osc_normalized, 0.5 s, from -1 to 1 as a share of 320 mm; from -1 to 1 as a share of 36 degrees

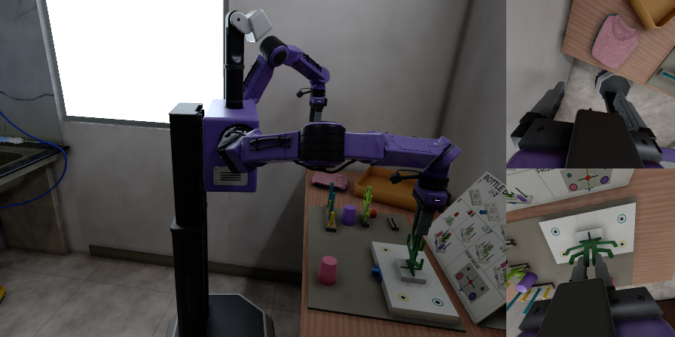R 564 -367 185, 0 0 -100, -20 -98 0, 19. L 428 402 291, 0 0 -100, 0 -100 0, 94. Base. Camera 71 -1102 639, 4 93 -37, 100 -3 3

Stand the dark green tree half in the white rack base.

[0.000, 0.000, 0.000, 0.000, 0.000, 0.000, 0.23, 0.000, 0.000, 0.000, 0.000, 0.000, 0.000, -1.00, 0.000, 0.000, 0.000]
